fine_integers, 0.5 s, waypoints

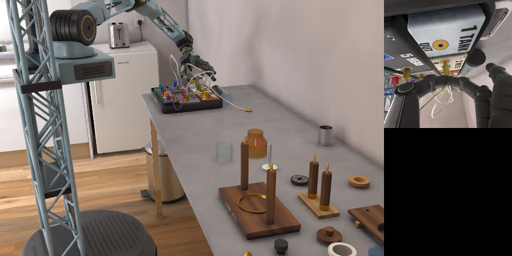R 725 312 92, -12 -76 -63, 94 -29 18, 0, tips 0 -13 159, 30 95 176, 0 6 162, -30 94 176. Base. Camera -250 -1659 599, 41 85 -33, 90 -44 -3
72458,31173,9202,19737,13353,-7631,0,0,-1267,15893,3034,9469,17597,0,622,16186,-3034,9421,17620,0,0,0

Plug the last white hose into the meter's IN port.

71494,29419,9240,19295,12914,-8274,24,0,-436,15405,3034,9480,17588,0,-693,15404,-3034,9501,17594,8,2,-3
